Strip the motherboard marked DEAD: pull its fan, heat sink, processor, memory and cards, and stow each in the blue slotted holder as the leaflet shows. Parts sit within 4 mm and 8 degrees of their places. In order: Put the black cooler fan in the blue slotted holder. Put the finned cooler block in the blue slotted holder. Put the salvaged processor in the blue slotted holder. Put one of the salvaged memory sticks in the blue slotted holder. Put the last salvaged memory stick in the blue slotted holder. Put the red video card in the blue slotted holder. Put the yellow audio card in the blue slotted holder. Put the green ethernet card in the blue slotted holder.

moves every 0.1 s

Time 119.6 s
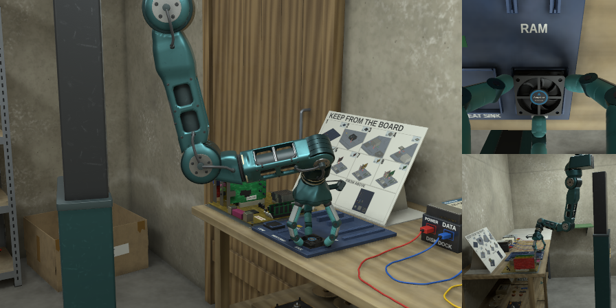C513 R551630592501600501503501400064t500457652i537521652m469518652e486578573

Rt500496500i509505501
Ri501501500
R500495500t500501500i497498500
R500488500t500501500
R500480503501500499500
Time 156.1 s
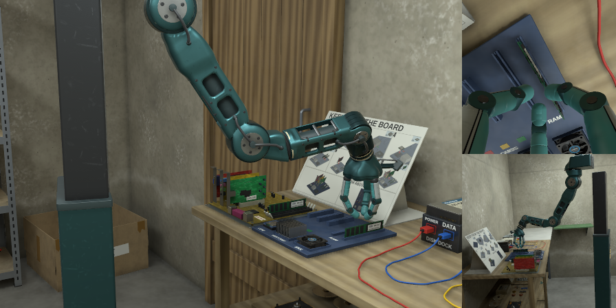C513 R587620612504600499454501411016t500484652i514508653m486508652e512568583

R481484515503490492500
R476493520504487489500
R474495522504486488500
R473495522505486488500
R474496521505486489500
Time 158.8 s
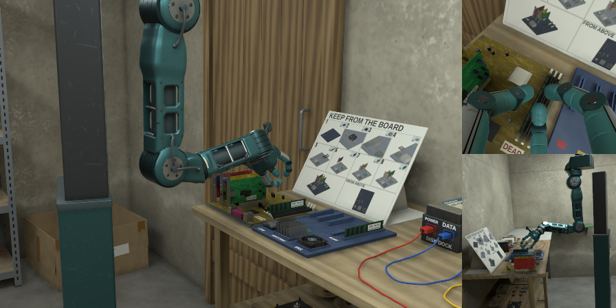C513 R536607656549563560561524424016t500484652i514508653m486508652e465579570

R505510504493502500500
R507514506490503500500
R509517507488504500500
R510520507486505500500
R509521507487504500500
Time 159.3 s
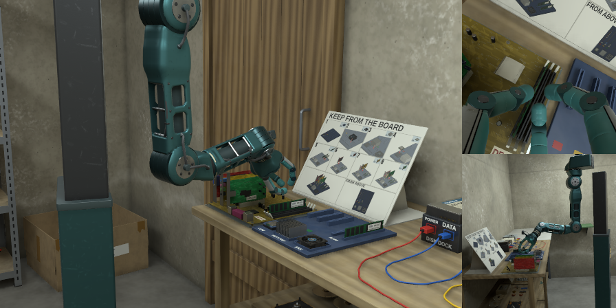C513 R541615658553573544556509417016t500484652i514508653m486508652e471579575

R507522506490503500500
R504522503493502500500
R502519501
R500515500
R500511499
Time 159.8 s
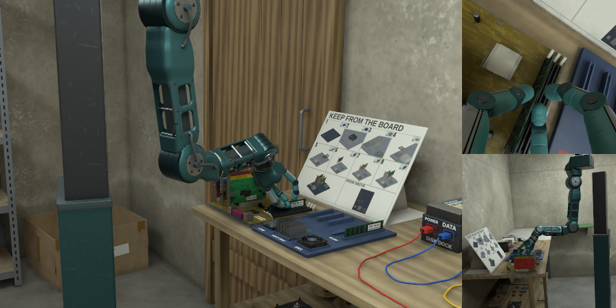C513 R543626660554577534553500415016t500484652i514508653m486508652e474579579

R500507499
R500503500
hold
hold
R500500500
Rt500505500i495497499m504498500
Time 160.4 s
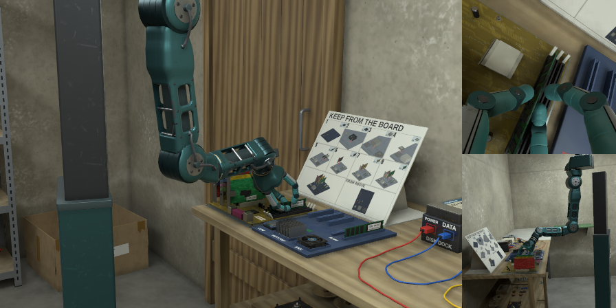C513 R543628660554577534553500415016t500484652i514508653m486508652e474579578

hold
Rt500505500i495497500m504498500
Rt500501500i496498500m504497500
Rt500499500i500500499m504497500
Rt500505498i494496497m506497497
R500500500t500517491i481489487m518490487
Rt500526484i471483477m528484476
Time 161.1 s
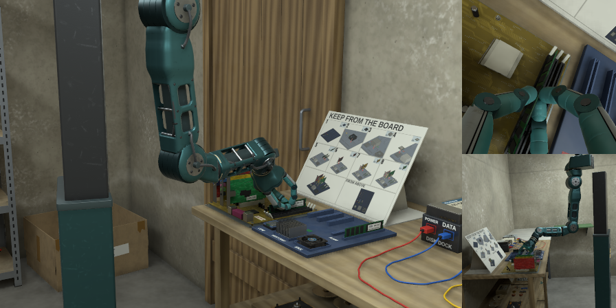C513 R543628660554577534553500415002t500489652i507504651m493504652e474579578

R500498500t500528480i470482473m529483473
R499494500t500528481i471483475m528483475
R499491500i472483475
R499488500i472483475
R499489499t500527482i472483475m527484476
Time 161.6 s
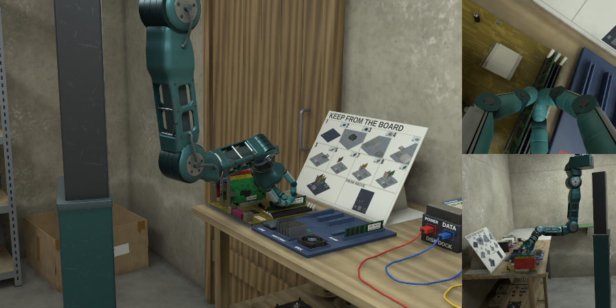C513 R543625660554577534553500415000t500490652i506503651m494503650e474579578

R500487499
R505485496i473483476m527483476
R512484488i473482476m527483476
R521487478i473482475m526483476
R529494469i473482475m526483476
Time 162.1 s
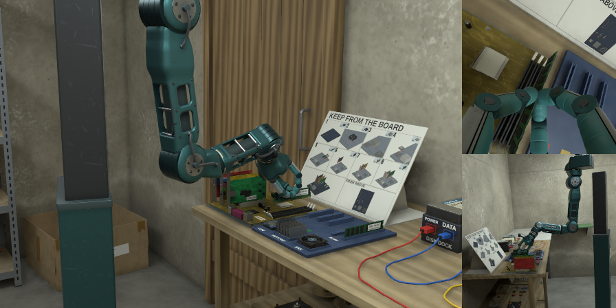C513 R546618656554577534553500415000t500490652i506503651m494503650e475579578

R534499463i473482475m526483476
R535502462i473482475m526483476
R535502462t500528481i473482476m526483476
R536501462i474482476m526482476
R535501461i474481476m526482476
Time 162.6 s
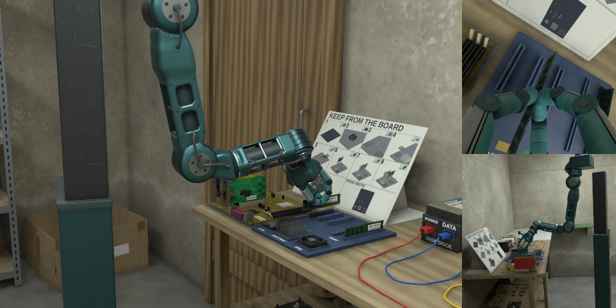C513 R566618635554577535554501416000t500490652i506503651m494503650e482578578

R535501462i474481476m526482476
R533503465i474481476m525482476
R528507469i474481476m525482476
R519512479i474481476m525482477
R509517490i474481476m525482477
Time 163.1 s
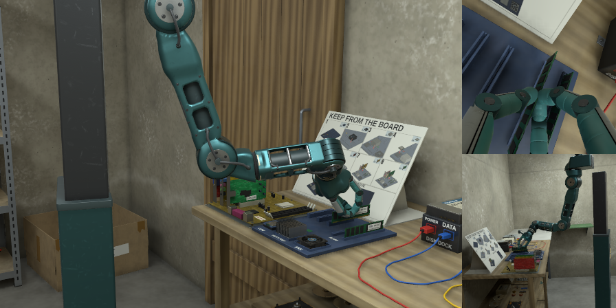C513 R582621618554577535554501416000t500490652i506503651m494503650e494576576

R502515498i474481476m525481477
R500507500i475480476m525481476
R500501501500501499500i475480477m525481477
R500500500i475480477m525481477
Rt500528480i475480476m525481477
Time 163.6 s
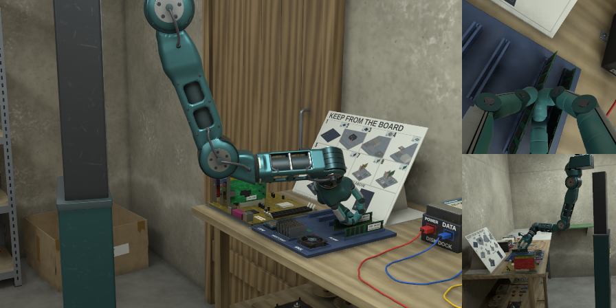C513 R582625617555576534553500415000t500490652i506503651m494503650e495575576

Ri475480476m524481477
R499501500500500499500i475480476m524481477
Ri475480476m524481477
R499501501499499498500i475480477m524481477
R500502500i475480477m524481477
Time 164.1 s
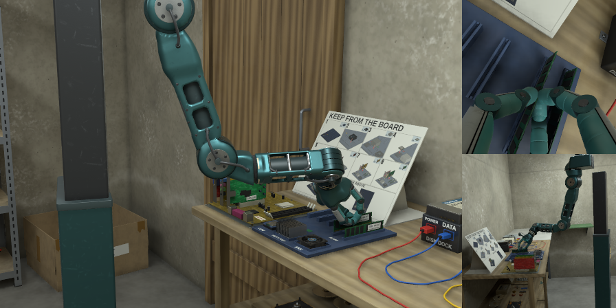C513 R582626618556575534553498415000t500490652i506503651m494503650e494576576

R500504500i476480477m524481478
R500505500i476480477m524481478
R500506500i476480477m524481478
R500506500i476480477m523481478
Rt500529480i476480477m523481478
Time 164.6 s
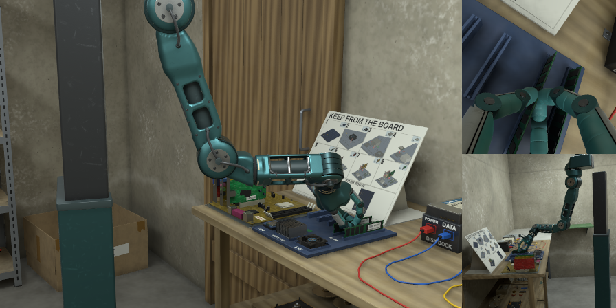C513 R582628618556575534553498415000t500490652i506503651m494503650e494576576

Ri476480477m523481478
Ri476480477m523481478
Ri476480477m523481478
Rt500516491i487489490m512489490
Rt500499500i499500500m501500500
Ri501500500m499500500
Rt500499500i501501500m499501500
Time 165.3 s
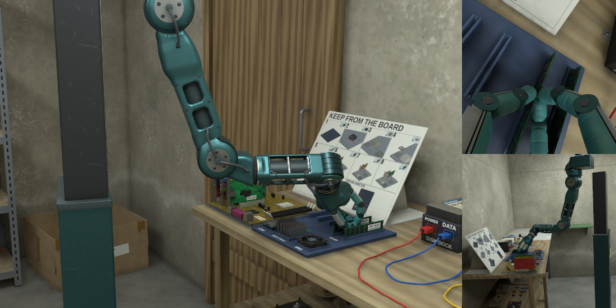C513 R582628617556575534553498415003t500487652i507504651m493504651e494576576

Rt500499499i501501499m498501499
Rt500498499i502501499
Rt500498499i502501500m497502500
Ri502501500
R500495500
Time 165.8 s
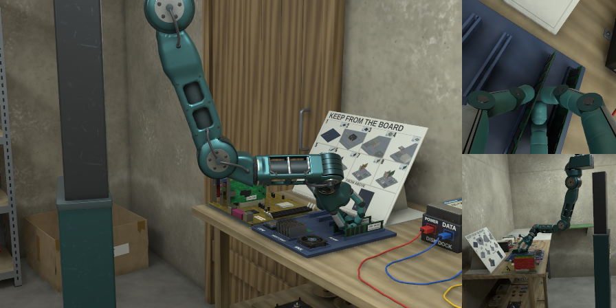C513 R582628618556575534553498415009t500485651i509505651m490506651e494576576

R500488500t500500501i503502501m498501501
R499480501i504502501m497502501
R496473503501500500500t500500501i503502502
R488473512503499501500t500499500i502501501m498501501
R476479524505498502500i501501501m499501501
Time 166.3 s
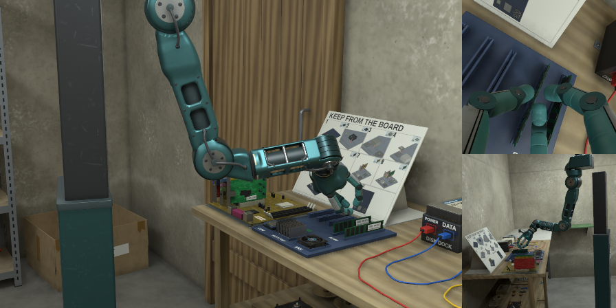C513 R580618620556575536554500416014t500484652i513508652m487508652e492576576

R467485532506497503500
R463487535507497504500
R463487535508497504500
R464488535508497504500
R464488535507497504500
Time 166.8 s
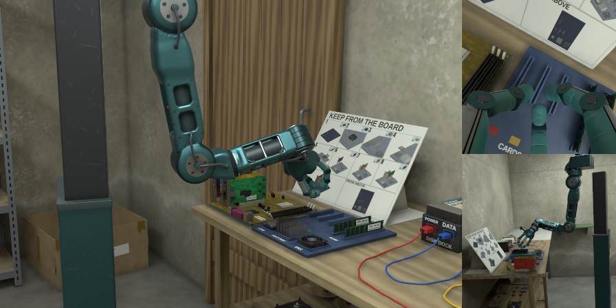C513 R559610640548573548557515420016t500484652i514508652m486508652e480579577

R463488535507496504500
R463488535508496504500
R463488535508497505500
R463488535508497504500
R463488535508497504500
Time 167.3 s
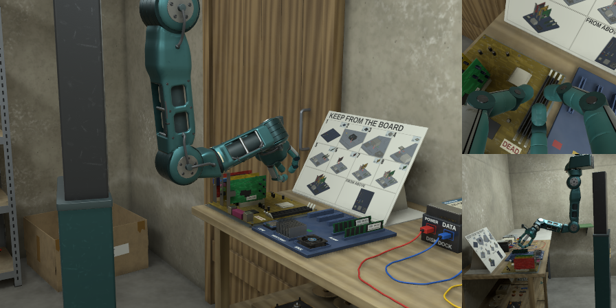C513 R540604657540570559560529425016t500484652i514508652m486508652e473579575

R464487535508497504500
R464488535507496504500
R463488535507496504500
R463488536508497504500
R465488534508497504500
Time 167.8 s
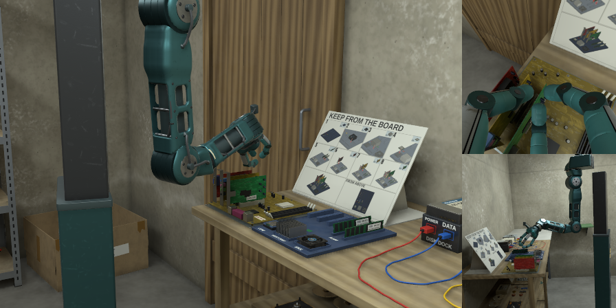C513 R518596678531564570561544434016t500484652i514508652m486508652e470579575

R468489530507497504500
R473491525506497503500
R480494520504498502500
R487496513503498502500
hold
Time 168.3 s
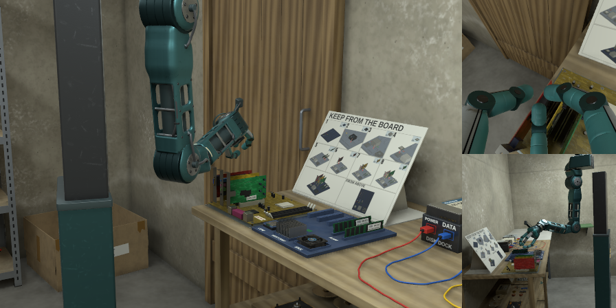C513 R507593689525560576561551440016t500484652i514508652m486508652e471579577

hold
hold
hold
hold
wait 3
R500501500497500501500t500494500i506503500m495503500
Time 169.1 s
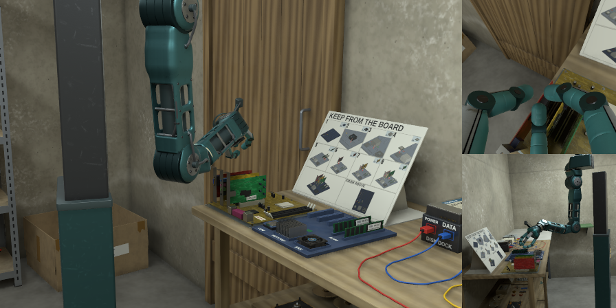C513 R507593689525559577561552440016t500484652i514508652m486508652e471579577

R500502501493500502500t500493500i506504500m494504500
R500504503490500503500
R500506503487500505500
R500506504484500506500
R500507504483500506500
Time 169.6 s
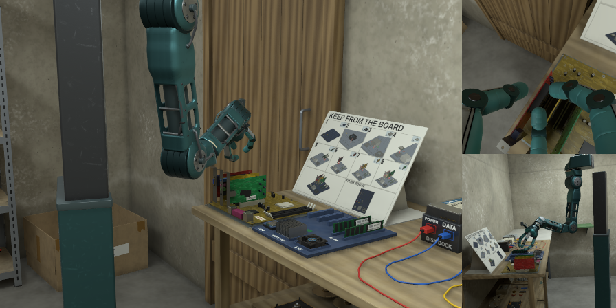C513 R507595689520575563558543431029t500477652i520511653m480511652e475578585

R500507504482500506500
R500507504482500506500
R500507504483500506500
R500508504483500505500
R500507504482500505500
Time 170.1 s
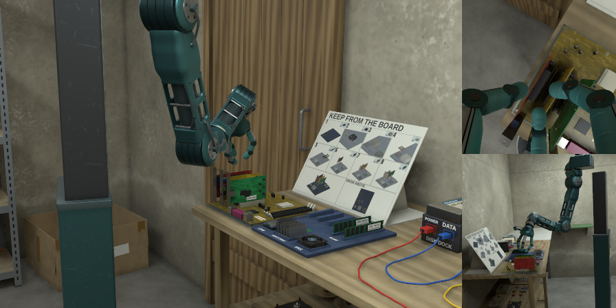C513 R506600691512593536554524420030t500477652i520511653m480512652e482574600

R500507505482500506500
R500507505483500506500
R500509504484500506500
R500514503486500505500
R500519503489500504500
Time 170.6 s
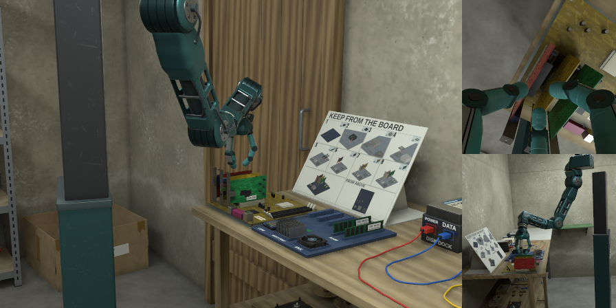C513 R506605692502600508553505415030t500477652i520511653m480512652e488566616

R500521501494500502500
R500520500
R500516499
R500511500
R500506500
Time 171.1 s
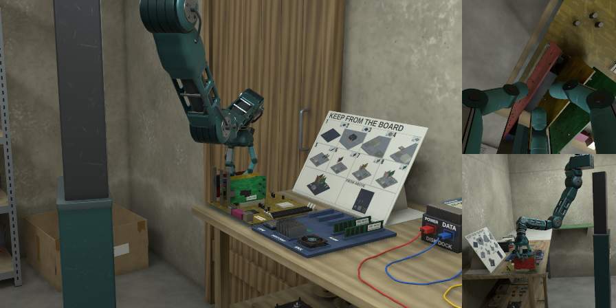C513 R506615692500600500553500415030t500477652i520511653m480512652e489565617

hold
hold
hold
Rt500502500i498499500m502499500
Rt500504500i496498500m504498500
Rt500504500i496497500
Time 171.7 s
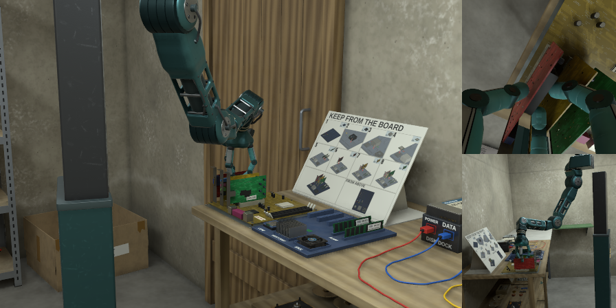C513 R506616692500600500553500415026t500478652i518511653m482511652e489565617

R501500499500500500500t500504500i495497500m504498500
Rt500502500i495497500m504497500
R500500500t500499500i495497500m504497500
Ri500500499m505497500
Rm505497500
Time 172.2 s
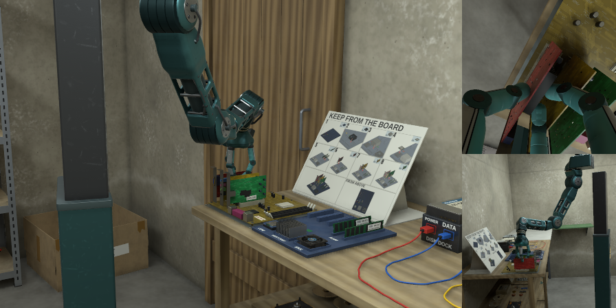C513 R506616692500600500553500415019t500479653i514508653m486508653e489565617

Rt500501500m506497499
Rm507496499
Rm507496499
Rt500506497i494497497m509495495
Rt500517492i481489489m522488485
Rt500526485i471483478m532481472
Rt500529483i472484478m534480469
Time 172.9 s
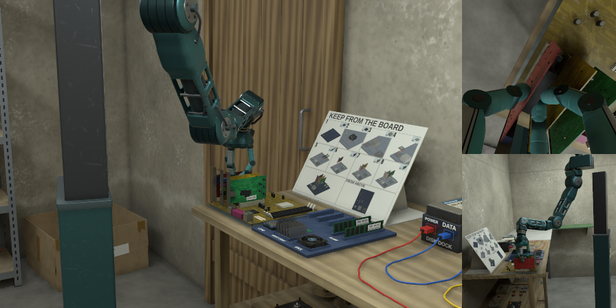C513 R506616692500600500553500415009t500479652i508505649m492504652e489565617

R501496501m530482473
R501493501i477486481m529483474
R501490501m528483475
R501486501i478487481m527483475
R501480501
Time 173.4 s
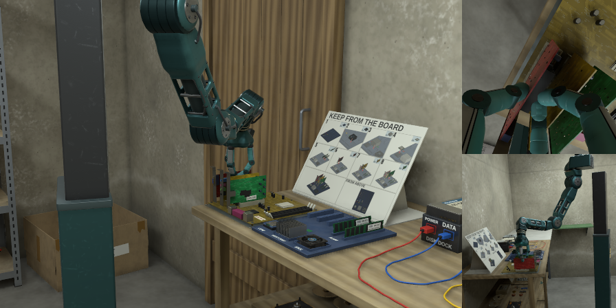C513 R506615692500600499553499415007t500479653i506504649m494503651e489565617

R502473502i476486479m529483473
R504470502
R508467504
R513460505
R518459501
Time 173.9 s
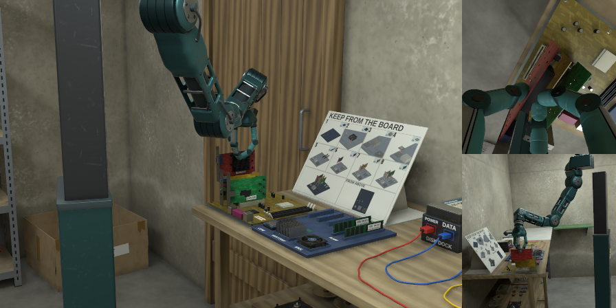C513 R510597694500600500553500415007t500479653i506504648m494503651e492561622

R526472485
R533488469
R536497461
R536500461
R537504463
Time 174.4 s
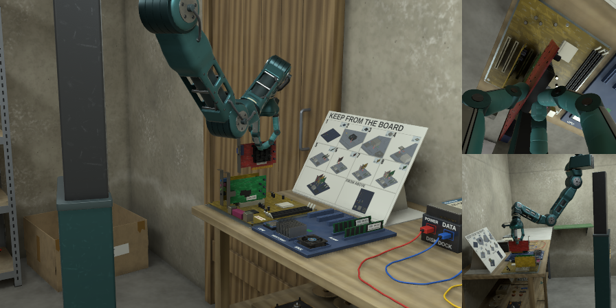C513 R527590679500600501553501415007t500479653i506504648m494503651e501561616

R538507465
R538510466
R539512468
R540514469
R540515470
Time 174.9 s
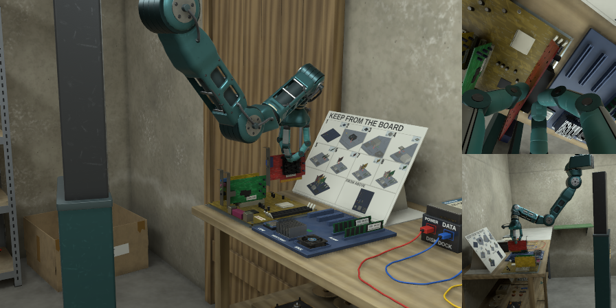C513 R547596662500600500553500415007t500479653i506504648m494503651e510561607

R540516470
R538517471
R531520477
R522523483
R511522491
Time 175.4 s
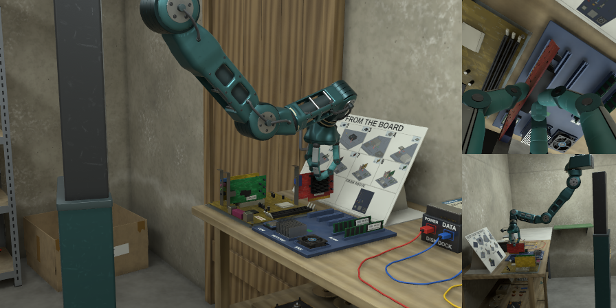C513 R565606648499600500553500415007t500479653i506504648m494503651e518558601

R503518498
R499511500
R499504500
hold
hold
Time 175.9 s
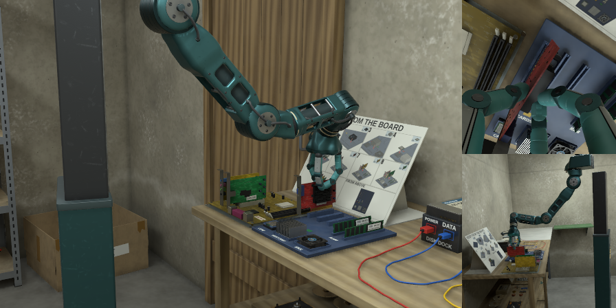C513 R566611648500600500553500415007t500479653i506504648m494503651e518559601

hold
R500500500501500501500
R500501500502500501500
R500501499
R500503499501500500500
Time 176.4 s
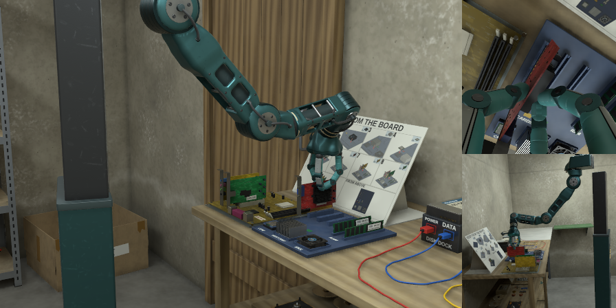C513 R566612648499600502553502415007t500479653i506504648m494503651e518559600

R500504499501500501500
R499505500
R500506500
R500507500
R500506500
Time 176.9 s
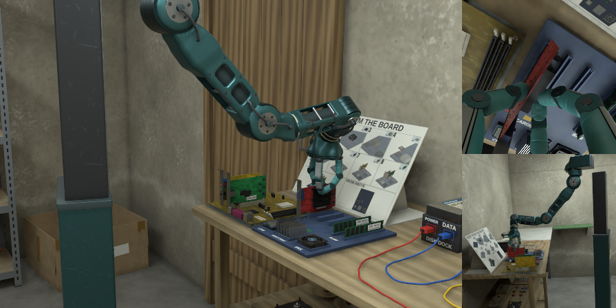C513 R566615648498600503553503415007t500479653i506504648m494503651e518559600

R500504500
hold
hold
Rt500523488i482489486m523487482
Rt500508497i493496496m508495495
Rt500499500i501500500m499500500
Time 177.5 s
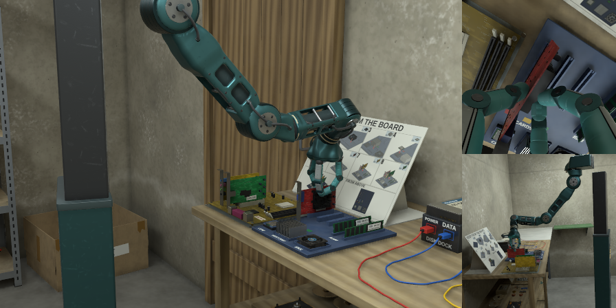C513 R566616648498600503553503415007t500478653i506504648m494503651e518559600

Rt500499500i501501500m499501500
Rt500499500i502501500m499501500
Rt500499500i502501500m498501500
Rt500496499i508504501m493504500
Rt500495499i511506502m486508500
Ri510506503m487508501
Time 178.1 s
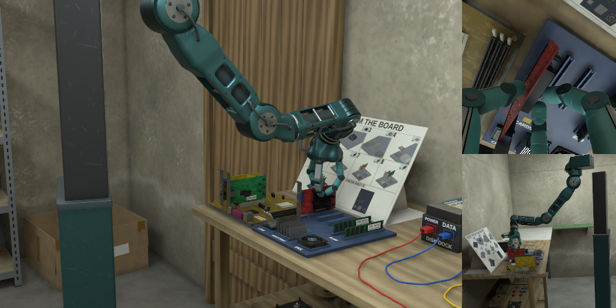C513 R566616648498600503553503415019t500473653i512507649m489506651e518559600

Rt500501500m492505501
R500499500t500504500
R500492500t500505500i502501501
R499483500
R497474501501500499500
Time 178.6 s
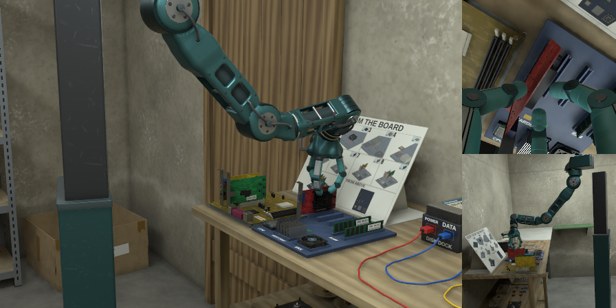C513 R566612648498600503553503415032t500475652i520512652m479512652e518559600

R493470504503500499500
R480475512508500497500
R467484519514500494500
R459491523517500493500
R457493524518500493500
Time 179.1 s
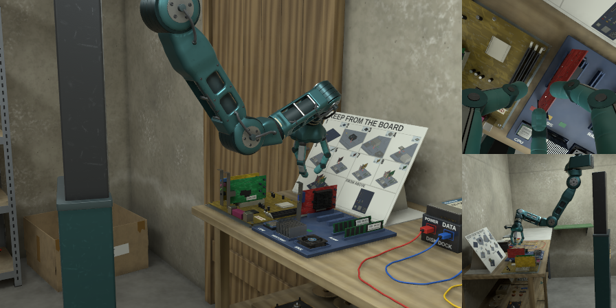C513 R554601655506598521554514417031t500476652i521512652m479512652e506568596

R457493525518500493500
R458494525518500493500
R459494524518500493500
R459494524518500493500
R459494524518500493500
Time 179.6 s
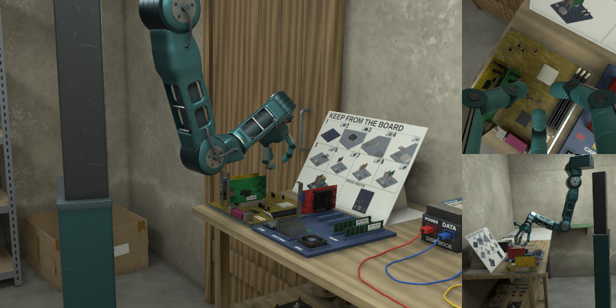C513 R532597669519584551556533424031t500476652i521512652m479512652e484577586

R459495524518500493500
R461495523517500494500
R466495520516500494500
R474496515513500495500
R481498511509500497500
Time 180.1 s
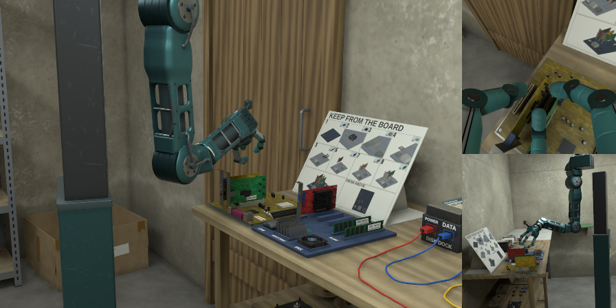C513 R513594681527564572561547436031t500476652i521512652m479512652e471579575

R490499506
R497500502
R500500500501500500500
hold
hold
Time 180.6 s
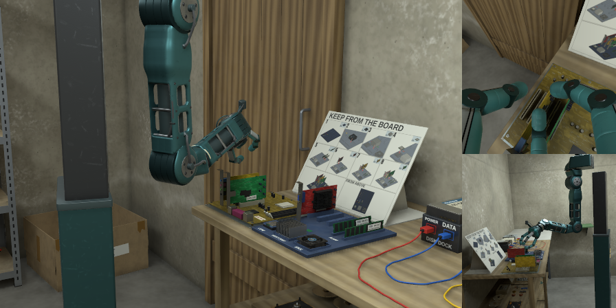C513 R510594682528560575561549438031t500476652i521512652m479512652e469579574

R500502501496501500500t500502500i498499500m502499500
R499504502493501499500t500505500i496498500m504498500
R499506503490501499500
R499508503487502500500t500505500i496498500m504498500
R499509503485503500500t500501500i499500500m501500500
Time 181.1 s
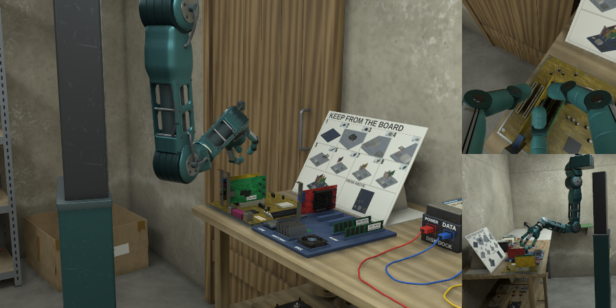C513 R510596683530570565560539430023t500481652i517510652m483510652e472579578

R499510503484504500500t500507497i491495496m509495496
R498510504483504500500t500501500i498499500m501499500
R498510504482503499500t500504499i495497498m505497498
R499510504482503499500t500509496i489494494m511494494
R499512503483503500500t500501500i499500500m501500500
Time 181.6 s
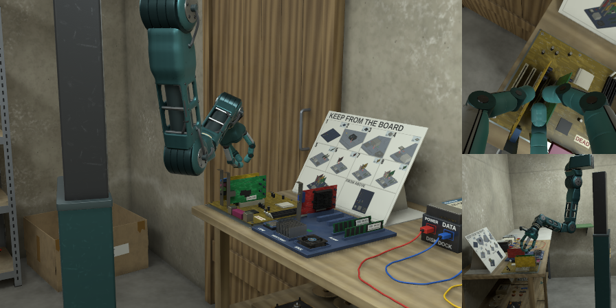C513 R509602684534584541556516419012t500485651i512507651m487507651e476578590

R499514503486503500500t500496502i505503503m496503503
R499518502489502500500
R499519501494501500500
R500518500
R500515499
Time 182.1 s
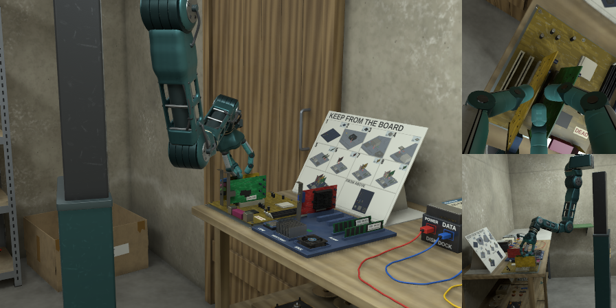C513 R509612685536591522553500415016t500484652i514508652m486508652e477576596

R500511499500500500500
R500505500
hold
hold
R500500500
Rt500503500i498499500m502499500
